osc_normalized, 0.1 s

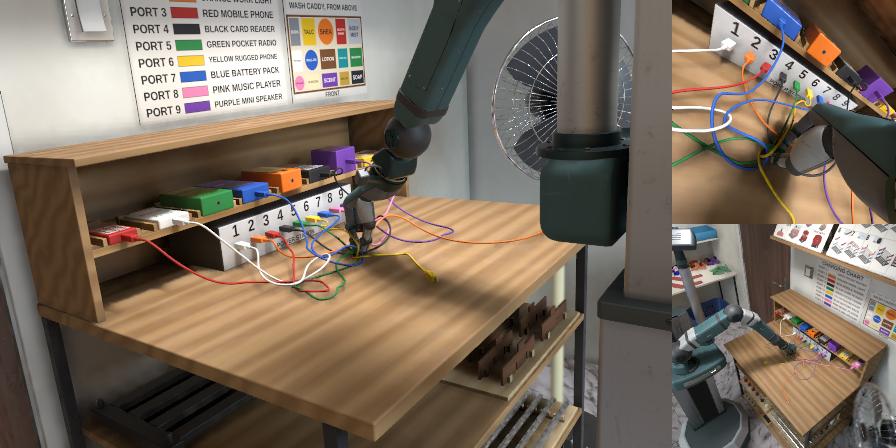R 194 639 799, -8 3 -100, 35 94 0, 0, tips 16 38 124, 17 56 125, 6 44 68. Base. Camera -647 7 1117, 75 61 -25, 61 -79 -8

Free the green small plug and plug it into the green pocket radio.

[0.005, 0.006, -0.001, 0.000, 0.000, 0.000, 1.00, 0.000, 0.000, 0.000, 0.000, 0.000, 0.000, 0.000, 0.000, -0.014, 0.000, 0.000, 0.000]
